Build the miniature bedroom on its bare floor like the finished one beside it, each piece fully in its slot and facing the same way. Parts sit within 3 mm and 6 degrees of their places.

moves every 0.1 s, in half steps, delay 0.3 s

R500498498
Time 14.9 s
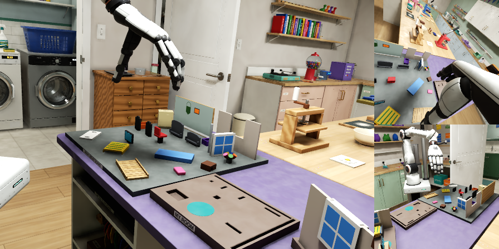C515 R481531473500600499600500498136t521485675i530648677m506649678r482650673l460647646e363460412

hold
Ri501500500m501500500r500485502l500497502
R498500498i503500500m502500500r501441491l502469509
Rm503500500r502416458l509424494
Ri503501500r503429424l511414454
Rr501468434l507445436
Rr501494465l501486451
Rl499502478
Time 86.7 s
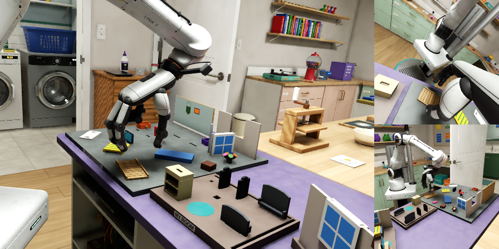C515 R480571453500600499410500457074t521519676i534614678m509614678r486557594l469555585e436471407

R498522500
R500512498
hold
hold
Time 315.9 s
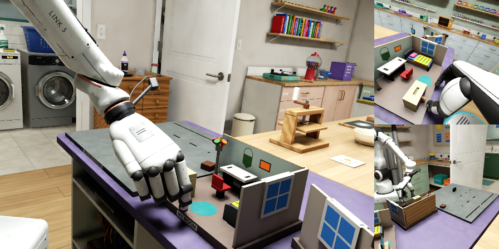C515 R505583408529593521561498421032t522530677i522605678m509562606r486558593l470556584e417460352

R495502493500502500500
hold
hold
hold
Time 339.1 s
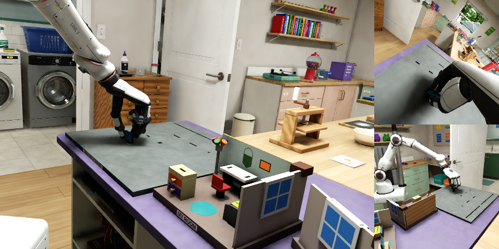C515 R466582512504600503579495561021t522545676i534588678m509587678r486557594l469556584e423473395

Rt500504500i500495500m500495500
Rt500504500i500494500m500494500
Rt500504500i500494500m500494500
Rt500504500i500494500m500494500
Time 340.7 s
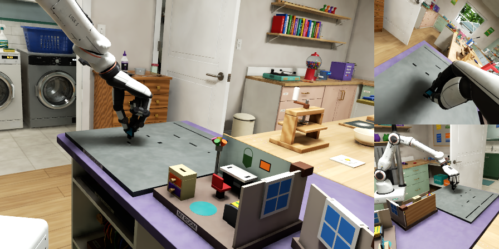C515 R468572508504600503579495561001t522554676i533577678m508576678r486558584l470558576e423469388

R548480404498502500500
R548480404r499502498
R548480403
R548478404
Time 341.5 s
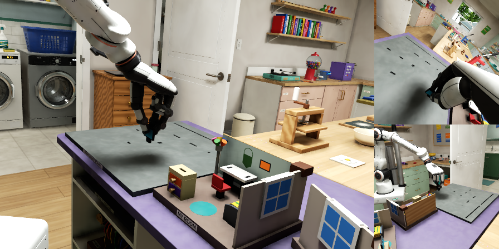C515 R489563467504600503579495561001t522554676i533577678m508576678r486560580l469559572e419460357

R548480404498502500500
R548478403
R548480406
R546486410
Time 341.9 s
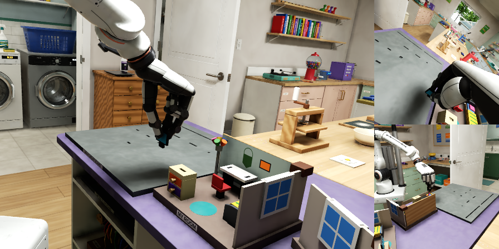C515 R499559446504600503580495560001t522554676i533577678m508576678r486560580l469559572e412459345

R541494418
R528508447
R513522475
R503522492
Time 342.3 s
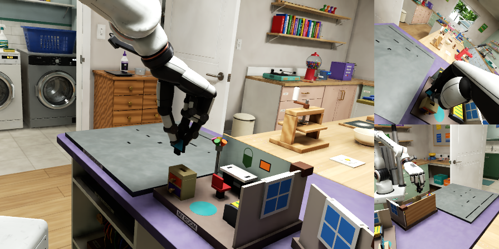C515 R510556425504600503580495560001t522554676i533577678m508576678r486560580l469559572e406460341

R500512498
hold
R500500498
hold
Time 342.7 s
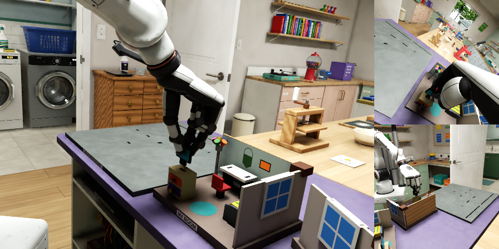C515 R510560424504600502580496560001t522554676i533577678m508576678r486560580l469559572e406460342

hold
R498504496500500498500
R498510496
R498508498500498500500
R500504498
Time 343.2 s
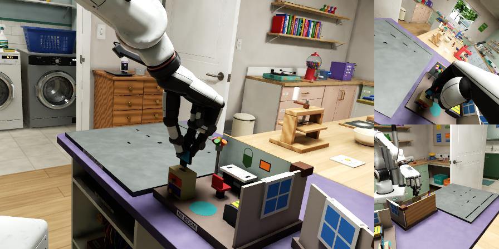C515 R511561424505600502580495560001t522554676i533577678m508576678r486560580l469559572e406460342

R500502498
R500502498
R500504498
R500508498
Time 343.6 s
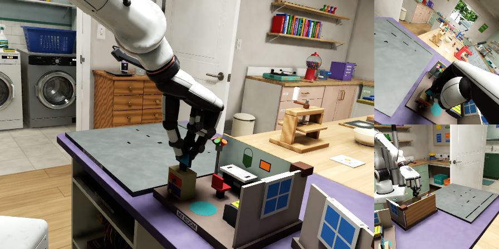C515 R511562423504600502579495561001t522554676i533577678m508576678r486560580l469559572e407460343

R498512498
R498512498
hold
R500502498
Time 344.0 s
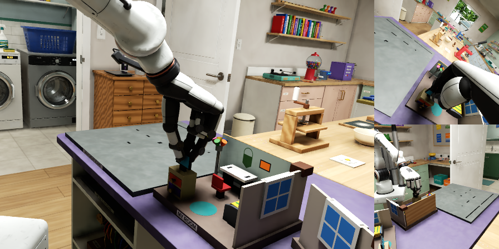C515 R510564423504600502579495561001t522554676i533577678m508576678r486560580l469559572e408460343

hold
hold
Rt501514496i499493498m500493496r500501500
Rt500505499i500498500m500497499
Rt500499500i500501500m500501500r500499500
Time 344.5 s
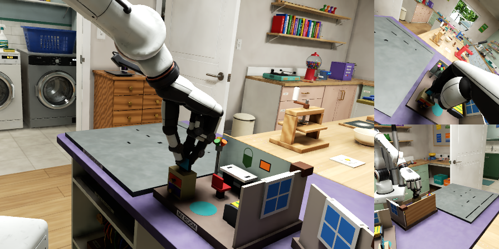C515 R511565424505600502579495561001t522554676i533577678m508576678r486560580l469559572e408460344

Rt500499500r500499500
Rt500498500i499502500m500502500
Rt500498500i500503500m500502500
Rt500495500i500507500m500508500r500500502l500499502
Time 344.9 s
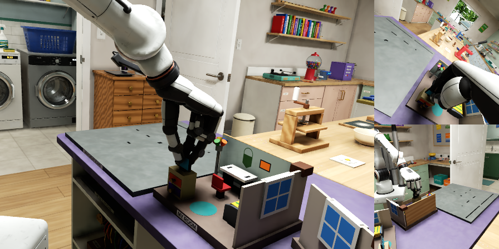C515 R511565424505600502579495561004t522552677i534578678m509577679r486559580l469559572e408460344

Rt500494500i500507500m500508500r500497504
Rt500497500i500505500r500498508l501497507
Rt500499500r500499506l501498505
R498494498r500500504l502497505
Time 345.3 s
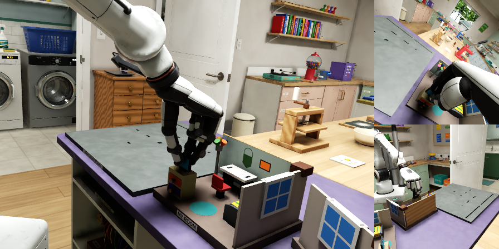C515 R511565423504600502579495561015t522548677i534584678m509584678r486559582l469558574e408460344

R498478498r500500503l501498504
R500458498m500500499r500500503
R509436489r500500503l500500503
R519424474t500498500i500502500m500502500r500500503
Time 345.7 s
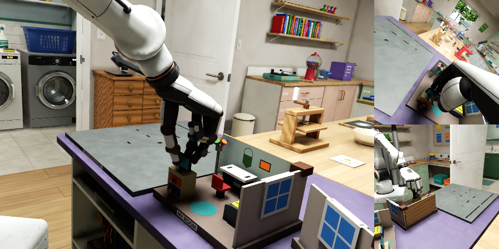C515 R510563423504600502579495561018t522547677i534586678m509586679r486557589l470555580e407460343

R534438447t500492500i500508500m500508500r500500503l500501502
R550460425t500487500i500513500m500513500
R557474417t500484500i500516500m500516500
R554480421t500483500i500517500m500517500
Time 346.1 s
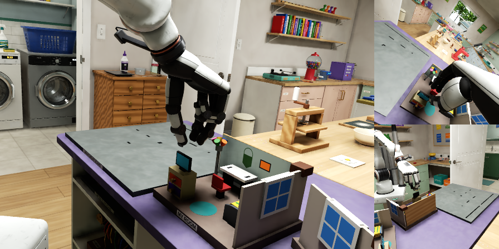C515 R514550418505600502579495561023t522544677i534589678m509589678r486557593l470555583e403460341

R538486440t500482500i500517500m500517500
R524490460t500482500i500518500m500517500
R514494477t500482500i500517500m500517500
R507498487t500482500i500517500m500517500
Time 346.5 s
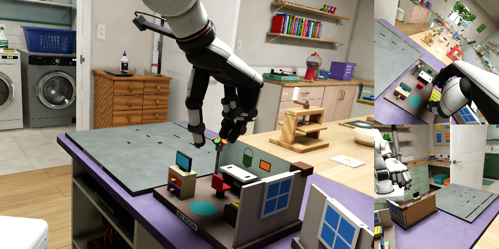C515 R525545402504600503579495561065t521524677i534610678m509610678r486557594l469555584e404460345

Rt500482500i500516500m500518500
Rt500482500i500517500m500518500
Rt500486499i500512500m500517500
R500498498t500490498
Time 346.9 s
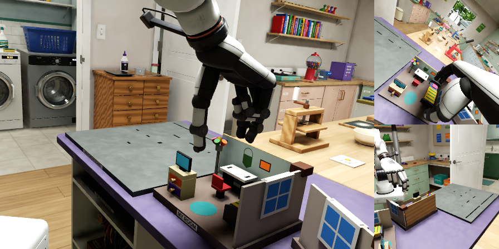C515 R527544399504600502579495561111t521500677i534632679m509633678r486557594l469555584e405460345

Ri500505499
hold
hold
hold
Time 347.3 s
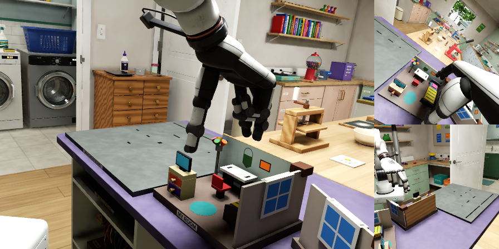C515 R527544399504600502579495561136t521485675i534645678m509649678r486557594l469555584e405460345

hold
hold
hold
hold
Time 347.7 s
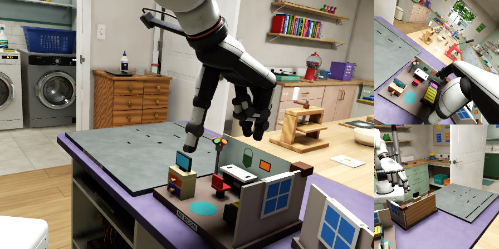C515 R527544399504600502579495561136t521484675i534647678m509649678r486557594l469555584e405460345

hold
hold
hold
hold
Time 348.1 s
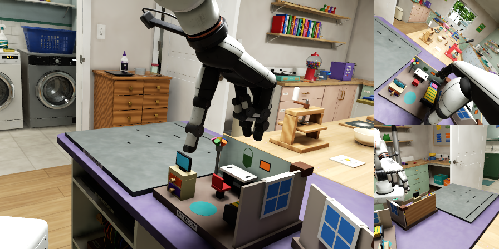C515 R527544399504600502579495561136t521484675i534647678m509649678r486557594l469555584e405460345

done
